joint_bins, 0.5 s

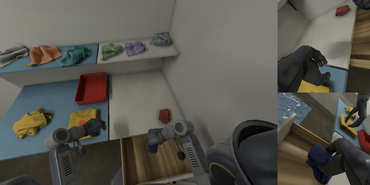R joints -15 -27 15 120 43 -88 -81, 233 -121 830, 0 0 -100, 12 99 0, 12, tips 16 32 125, 21 60 126, 4 58 125, -12 53 122, -27 54 110. L joints 10 -13 10 114 42 -84 -67, 348 172 851, 6 -7 -100, -64 76 -9, 23, tips 15 -28 124, 21 -66 125, 4 -66 125, -12 -66 121, -28 -68 109. Torso joints 636. Base. Head -10 52. Camera 110 -18 1490, 60 -10 -79, -17 -98 0

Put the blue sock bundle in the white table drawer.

130 85 120 124 137 159 92 23 128 128 128 128 128 128 128 128 128 128 128 128 128 128 128 128 128 128 128 128 128 128 63 128 128 128 128 128 128 128 128 128 128 128 128 128 128 128 128 128 128 128 128 128
